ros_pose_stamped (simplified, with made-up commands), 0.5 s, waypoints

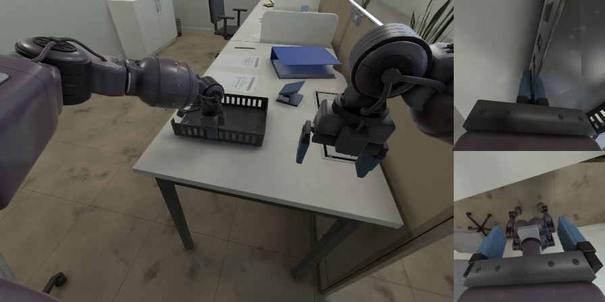R 554 -80 235, 0 0 -100, 0 -100 0, 94. L 768 245 37, 3 1 -100, 99 11 3, 3. Camera 263 25 500, 67 22 -71, 31 -95 0
right_pose: {position: {x: 0.5543, y: -0.0796, z: 0.2348}, orientation: {x: -1.000, y: 0.000, z: 0.000, w: 0.000}}
right_gripper: {position: 0.0940}
left_pose: {position: {x: 0.7684, y: 0.2451, z: 0.0372}, orientation: {x: 0.665, y: 0.747, z: 0.012, w: 0.008}}
left_gripper: {position: 0.0030}

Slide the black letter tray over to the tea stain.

right_pose: {position: {x: 0.5542, y: -0.0796, z: 0.2345}, orientation: {x: -1.000, y: 0.000, z: 0.000, w: 0.000}}
left_pose: {position: {x: 0.7722, y: 0.2611, z: 0.0343}, orientation: {x: 0.682, y: 0.731, z: 0.011, w: 0.010}}
left_gripper: {position: 0.0209}
